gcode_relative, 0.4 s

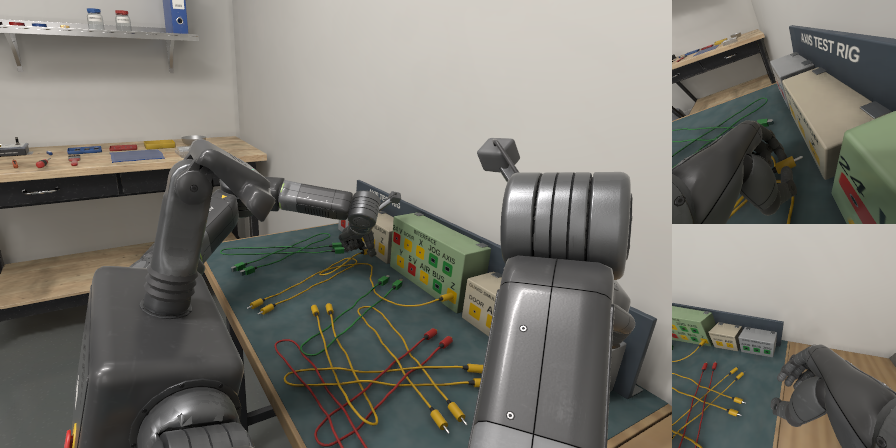R 437 -314 271, 8 47 -88, 99 -17 0, 25, tips 15 27 124, 21 66 125, 4 67 125, -12 68 122, -28 69 109. L 649 368 28, 36 1 -93, 3 -100 0, 3, tips 19 -32 107, 19 -55 110, 7 -45 62, -10 -42 56, -22 -42 51. Base. Camera 57 -568 531, 44 83 -35, 89 -46 2

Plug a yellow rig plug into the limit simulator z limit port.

T1 G91 G1 X0.2 Y0.0 Z-0.1 A0.0 B0.0 C0.0 S25.0
T2 G91 G1 X15.8 Y0.5 Z-1.5 A0.4 B3.6 C0.0 S0.0
